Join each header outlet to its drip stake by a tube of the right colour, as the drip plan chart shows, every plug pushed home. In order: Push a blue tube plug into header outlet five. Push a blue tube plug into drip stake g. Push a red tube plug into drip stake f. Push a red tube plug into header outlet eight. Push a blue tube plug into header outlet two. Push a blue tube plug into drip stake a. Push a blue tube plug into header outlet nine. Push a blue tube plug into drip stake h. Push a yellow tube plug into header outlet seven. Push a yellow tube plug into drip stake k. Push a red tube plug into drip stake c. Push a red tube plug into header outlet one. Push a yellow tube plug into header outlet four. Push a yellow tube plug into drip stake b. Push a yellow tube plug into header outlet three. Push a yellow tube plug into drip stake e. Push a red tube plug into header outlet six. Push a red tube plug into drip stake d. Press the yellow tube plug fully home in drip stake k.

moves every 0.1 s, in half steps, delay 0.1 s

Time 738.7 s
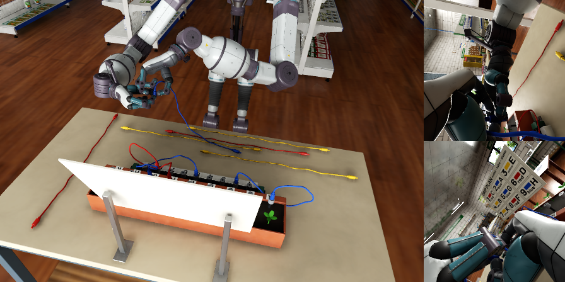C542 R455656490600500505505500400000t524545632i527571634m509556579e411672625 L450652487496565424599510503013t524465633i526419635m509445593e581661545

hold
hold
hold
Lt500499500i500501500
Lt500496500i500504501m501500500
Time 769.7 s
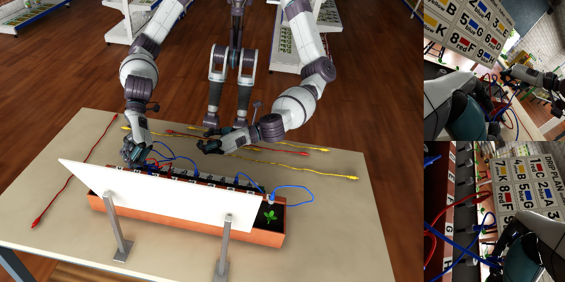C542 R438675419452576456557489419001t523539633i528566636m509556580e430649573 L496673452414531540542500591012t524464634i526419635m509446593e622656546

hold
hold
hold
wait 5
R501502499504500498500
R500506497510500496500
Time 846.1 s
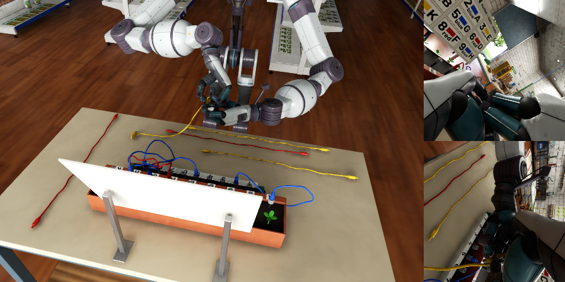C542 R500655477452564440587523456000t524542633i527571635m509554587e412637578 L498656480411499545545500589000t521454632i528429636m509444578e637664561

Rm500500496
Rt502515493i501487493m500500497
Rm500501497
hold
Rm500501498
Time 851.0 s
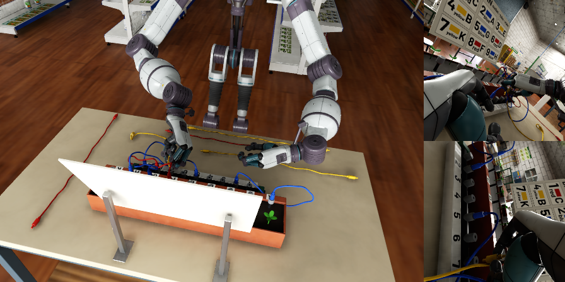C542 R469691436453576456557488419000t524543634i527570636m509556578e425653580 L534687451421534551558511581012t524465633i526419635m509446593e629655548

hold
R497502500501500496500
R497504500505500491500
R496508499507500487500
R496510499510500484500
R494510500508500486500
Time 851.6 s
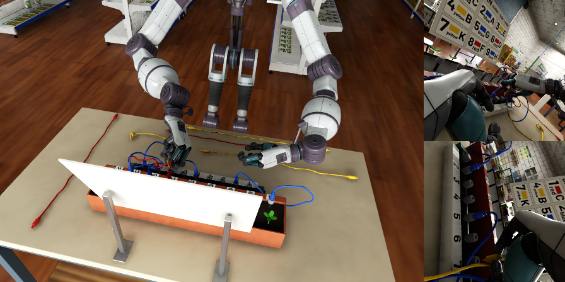C542 R468692435457580458557488418000t524543634i527570636m509556578e425653580 L534686451421534551557511581012t524465633i526419635m509446593e629655548

R494506500507500490500
R499508501
R500506500
R500508500
R500508500
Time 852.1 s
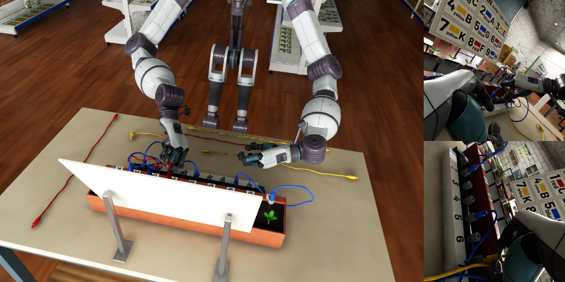C542 R468694436463585462556488418000t524543634i527570636m509556578e424652580 L534687451421534551557511581012t524465633i526419635m509446593e629655548

R500508500
R500508500t502509496i502492496
Rt502511495i502491495
R500508500t502512495i502489495
Rt503514494i502488494
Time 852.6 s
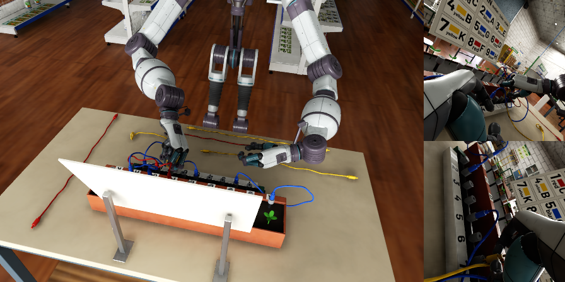C542 R468695436463585462556487418000t523543633i528570635m509556578e424652580 L534686451421534551557511581012t524465633i526419635m509446593e629655548

Rt503515493i502487493
Rt504516492i503485492
R500508500497500500500t503516492
R499508501493500502500
R500506503490500502500
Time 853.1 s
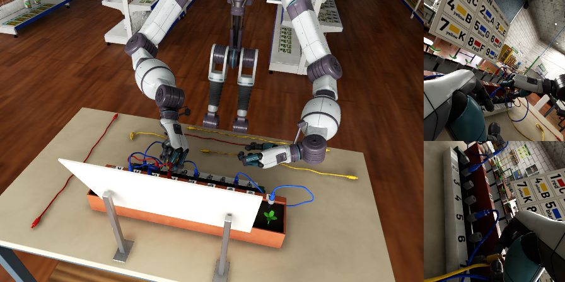C542 R468695436463585462556487418000t523544633i527570635m509556578e424652580 L534687451421534551557511581012t524465633i526419635m509446593e629655548

R499502504489500503500
R500502506489500503500
R502502504490500502500
R500502503
hold
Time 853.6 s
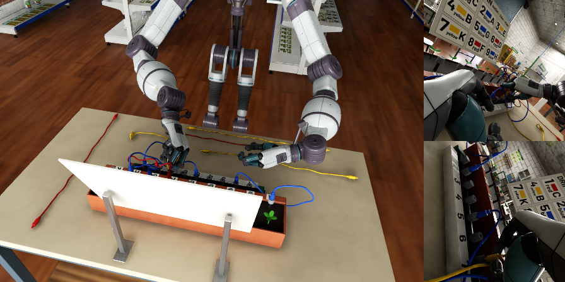C542 R468695436462580454556480419000t523544633i527570635m509556578e424656584 L534686451421534551557511581012t524465633i526419635m509446593e629655548

R500502500499500501500
hold
hold
hold
R499506501
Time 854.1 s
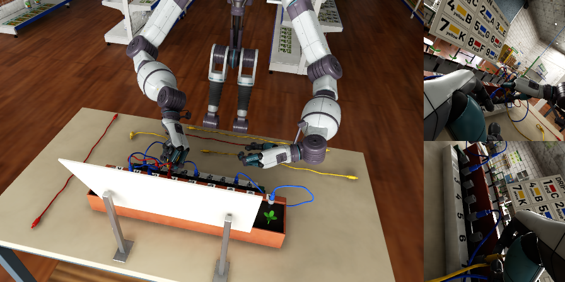C542 R468695436462580453556480420000t523544633i527570635m509556578e424657585 L534686451421534551557511581012t524465633i526419635m509446593e629655548

R497510500
R499514499
R499518499
R497520500
R497522500
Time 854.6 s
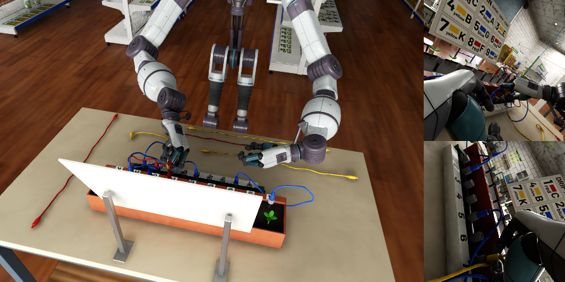C542 R468696436462580453556479420000t522544633i527570635m509556578e425657585 L534686451421534551557511581012t524465633i526419635m509446593e629655548

R497526500
R497528500
R497522500
R497516500
R499504499 L498502496
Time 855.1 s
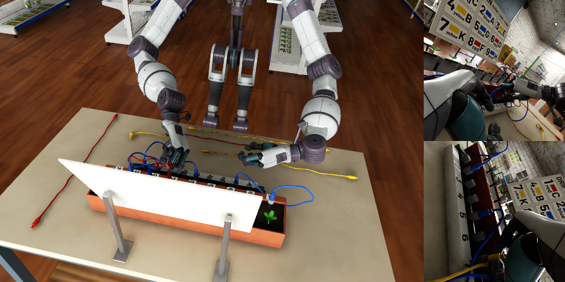C542 R468697436462580453556479420000t521545632i527570635m509556578e425657585 L534687452421534551557511581012t524465633i526419635m509446593e629655548

hold
hold
hold
hold
hold
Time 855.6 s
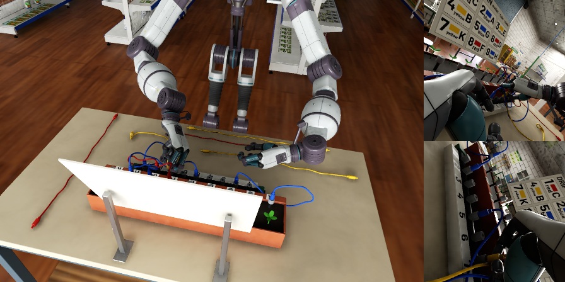C542 R468697436462580453556480420000t522544632i527570635m509556578e425657585 L534687451421534551557511581012t524465633i526419635m509446593e629655548

R499502501
R500500503
hold
hold
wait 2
R500502500506500500500
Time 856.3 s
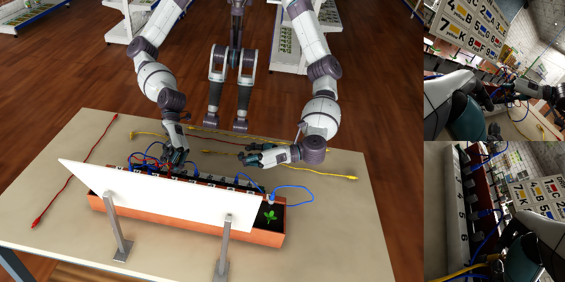C542 R468696436462580453556480420000t522544633i527570635m509556578e425657585 L534687451421534551557511581012t524465633i526419635m509446593e629655548

R500502497508500500500
R498502496510500498500
R498504496510500498500t503512495i502488494
R500504497507500498500t503507497i501492496
hold
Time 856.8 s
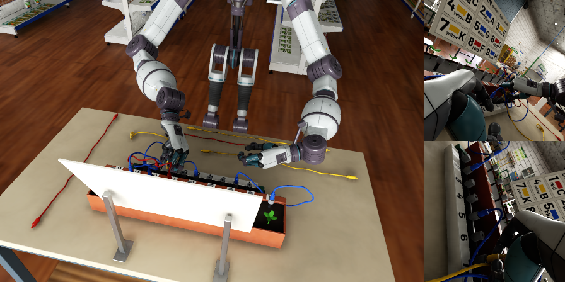C542 R468697436462583459556485418000t522544633i527570635m509556578e425654582 L534687451421534551557511581012t524465633i526419635m509446593e629655548

Rt503509497i502491496
Rt503511496i502490495
Rt503512495i502488494
R499504499t503514494i502487493
R499506499t504516493i503485492
R499514499
R497522497
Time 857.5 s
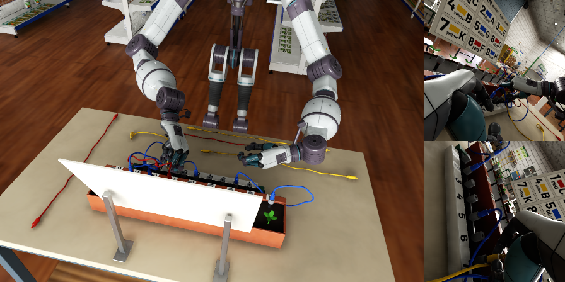C542 R468697436463584460556486418000t522544633i527570635m509556578e425654581 L534687451421534551557511581012t524465633i526419635m509446593e629655548

R497524497
R499522499
L500502497
hold
hold
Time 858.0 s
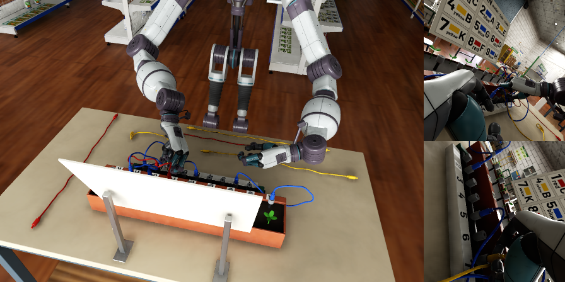C542 R468698436463584460556485418000t522544632i527570635m509556578e425654581 L534687451421534551557511581012t524465633i526419635m509446593e628655548

hold
R499516499
R499518499
hold
R499520499
hold
hold
R499522499
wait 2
R499506499
R499510499
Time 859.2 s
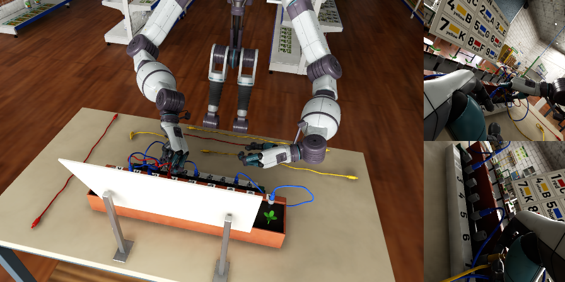C542 R468698436463584460556485418000t521544632i527570635m509556578e426655581 L534687452421534551557511581012t524465633i526419635m509446593e629655548

hold
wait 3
R499510499
R497508500
hold
hold
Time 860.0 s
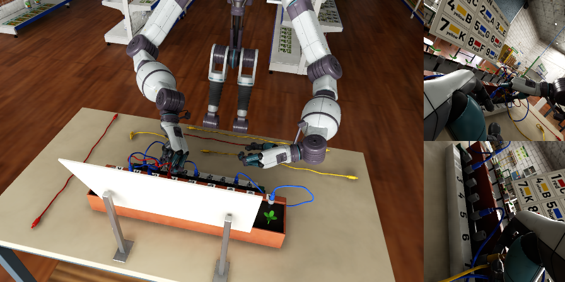C542 R468698435463584460556485418000t522544633i527570635m509556578e425654581 L534687451421534551557511581012t524465633i526419635m509446593e629655548

hold
R499506499
hold
hold
R499502499
hold
hold
hold
R500500500
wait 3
Rm500500501 L497500503497500497500
Rt503510495i502492495m500499504 L496496504493502496500
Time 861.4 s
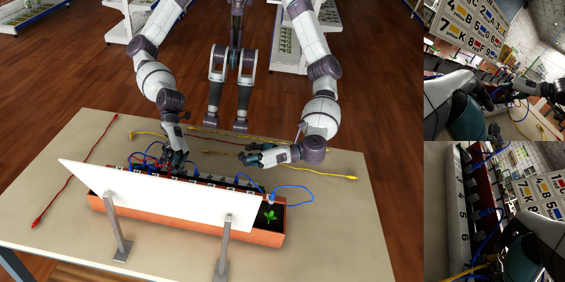C542 R468698435462583460556486418000t522544633i527569635m509556578e425654581 L534687451421534551557511581012t524465633i526419635m509446593e629655548

Rt502500498i500503498m500499507 L493490507490504493500
Rt502494501i499509500m500498511 L489488512484506490500
R501500501t501493501i498510500m500500509 L486486514480506489500
R503502506t501493501i498508501m500501511 L486484514478506488500
R507494510t500497500i499503500m500502511 L488482513478506485500
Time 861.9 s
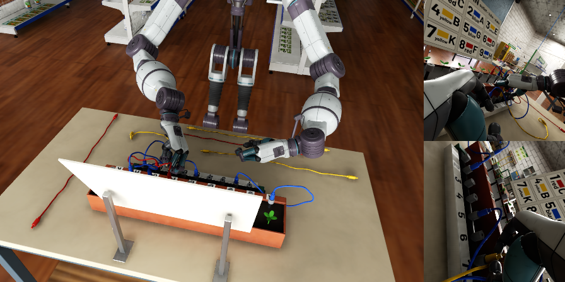C542 R468697435463583459556485418005t524539634i527577635m509553587e425654581 L532684453426546549561516577012t524465633i526419635m509446593e632653549

R513480512m500502510 L488480513477508486500
R517460517t499501500i500499500 L485482513478508488500
R517446519500504500500t500501500m500501501 L486484514478506488500
R515436522500510497500i500499500m500499496 L486480514478506488500
R512440525500518494500m500499495 L486480517478506488500
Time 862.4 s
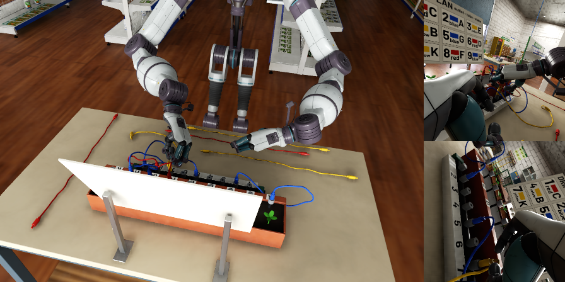C542 R471688439462583460555485418010t524537634i526580635m509556598e423654582 L529680456435564542568523569012t524465633i526419635m509446593e637649548

R505450524500526492500 L488482516478506488500e520478494
R499464521500532489500 L486484514477508486500
R496468518497536489500 L485482513477508486500
R495472520498538490500 L486484514480506486500
R495474523498538490500 L486480514480506486500
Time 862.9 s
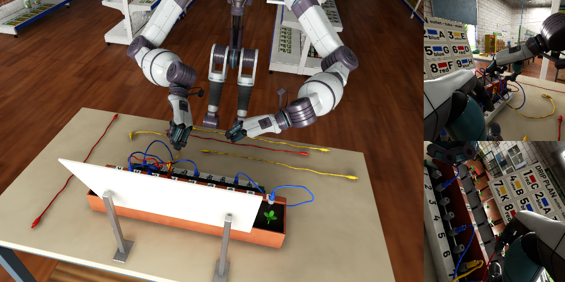C542 R471676446461586468532480407009t524537634i526579635m509555593e426657583 L525676460447579531576528559012t524465633i526419635m509446593e642644547

R491474524497538489500e521512495 L486480517478506488500
R481482532497538489500 L486482517478508488500
R470492538498538490500 L485484516478508488500
R464500543498538490500 L483482515478506488500
R459504546498538490500 L485484516478506488500
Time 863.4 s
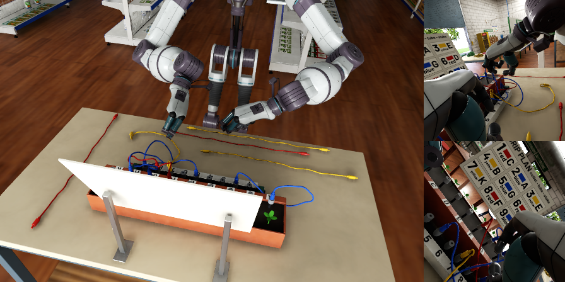C542 R467670454462590479496476403009t524537634i526579635m509555593e431662584 L522671464458589517582529549012t524465633i526419635m509446593e645639546

R456506549500538489500 L486482517477506486500
R454504548500538489500 L486482517477508486500
R456506549498538490500 L486484517480508486500
R456506549498538490500e499516521 L485484516480506486500
R454506548498538490500 L485482516478506488500
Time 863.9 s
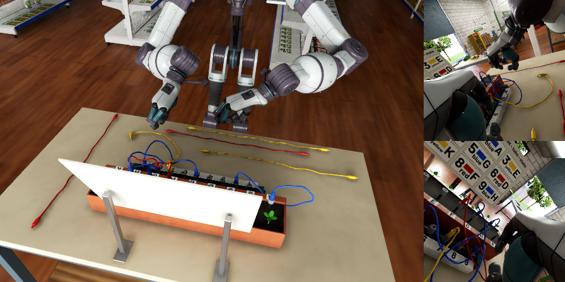C542 R456671467468594489461476411009t524537634i526579635m509555593e432668591 L519667468470595500588527538012t524465633i526419635m509446593e647635545

R454504548500538489500 L485484516478508488500
R455508551500538489500 L486484517478508488500
R456506549500538489500 L486484517477506486500
R456508549498538490500 L486486517477506486500e498482490
R454510548498536490500 L485486516480506486500
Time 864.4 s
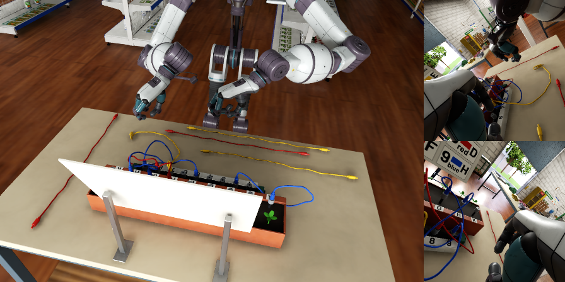C542 R444672481476597496431480430009t524537634i526579635m509555593e433673597 L515662471481596481593523527012t524465633i526419635m509446593e647631543

R453516549500536489500 L485484516480506486500
R453522549500538489500e502514521 L485486519478508488500
R453530549500538489500 L486486517477508486500
R452534551500538489500 L488484516477506486500
R455536551500538489500e525528529 L485484516478506488500
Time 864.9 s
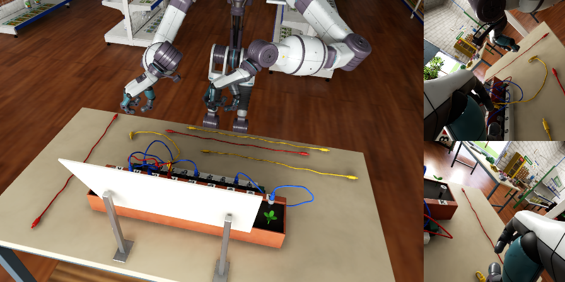C542 R432677494487599500410488458009t524537634i526579635m509555593e434677604 L512658475491592463597516517012t524465633i526419635m509446593e646628540

R456538549498536490500e557540527 L486488517480506486500
R457544548498534490500e574544524 L486488517480506486500
R460550545500532492500e567538522 L488486516478508488500
R470558535501526493500 L486486514478508488500
R479564525501518496500 L488488513481506488500
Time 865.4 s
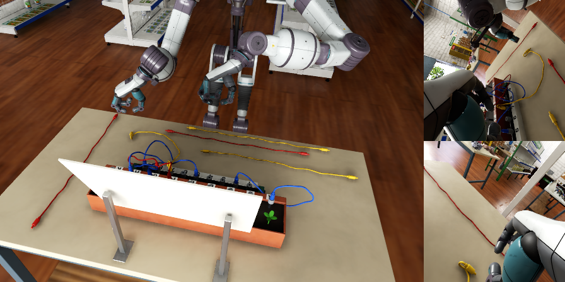C542 R421687507499600500401499489009t524537634i526579635m509555593e447687611 L509654479499584445599507509012t524465633i526419635m509446593e643627538

R488558513500510500500 L490492510486504492500
R496546504 L493496507491502495500
R500524500 L499498504496500496500
L500498500499500499500
L500500500
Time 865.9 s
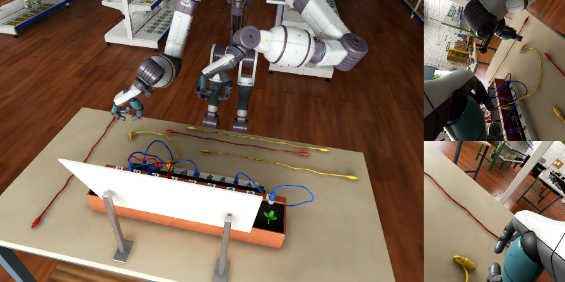C542 R418700510501600500400501498009t524537634i526579635m509555593e451691616 L506652481503577436600501505012t524465633i526419635m509446593e641627536

hold
hold
hold
R503506497493498499500
R504514493484498496500
R505524491474496495500
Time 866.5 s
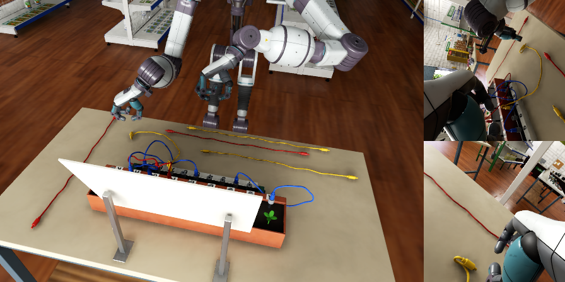C542 R418700510501600498400500497009t524537634i526579635m509555593e452691617 L506652481503577436600501505012t524465633i526419635m509446593e641627537

R505528489466494495500e516522559
R504532490462494497500e496518571
R503532489465496497500e479512571
R503530489473496496500e486508553
R504526490482498496500e499506533
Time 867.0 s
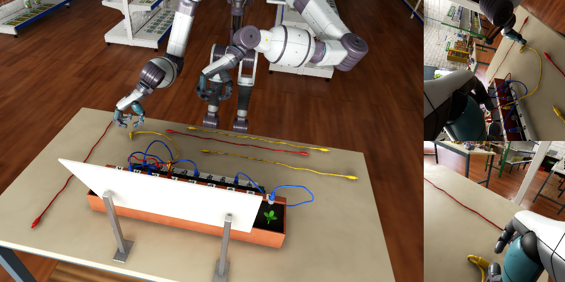C542 R419708506505596471400503493009t524537634i526579635m509555593e452695631 L507652481503577436600501505012t524465633i526419635m509446593e641627537

R504522490
R503522491497500500500
R501518493
R500514497
R500506497
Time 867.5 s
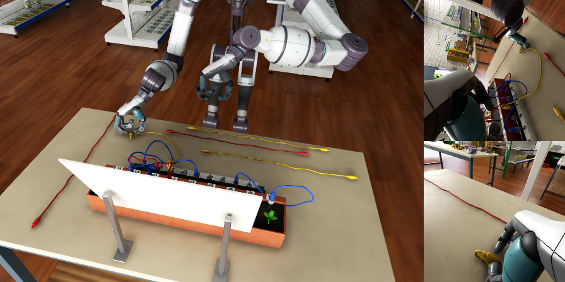C542 R420714503507593464400504491009t524537634i526579635m509555593e453696635 L507652481503577436600501505012t524465633i526419635m509446593e641627537

hold
hold
hold
hold
hold
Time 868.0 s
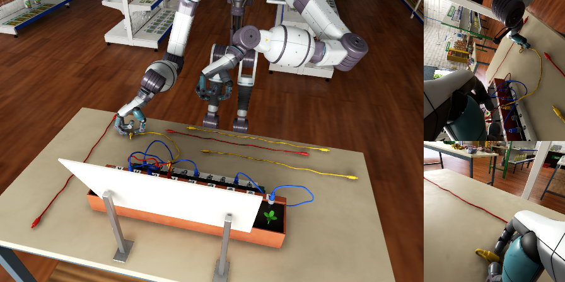C542 R420714502507593464400504491009t524537633i526579635m509555593e453696635 L506652481503577436600501505012t524465633i526419635m509446593e641627537

hold
Rt500502500i501496500
R500500497t500504500i501495500
Ri501495500
Rt500504500i500495500
